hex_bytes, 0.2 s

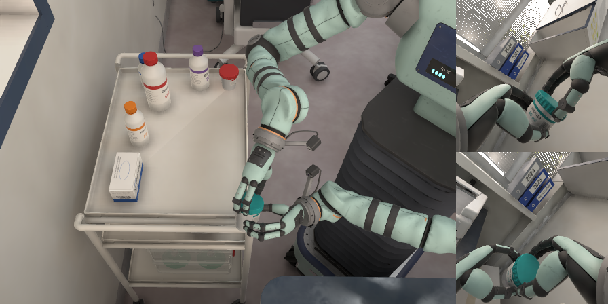R 47 707 375, -11 92 -39, -56 -38 -74, 50, tips 6 6 104, 18 68 105, 5 71 105. L 45 742 359, -99 3 12, 12 41 90, 38, tips 12 -11 104, 17 -61 105, 3 -60 105. Camera 1711, 0 82 58, 100 0 0

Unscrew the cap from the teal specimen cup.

80B7F980580580344B8FE81E80B7F48008008008008008008078017FD76180F7F9B7B800800800800800800800800800
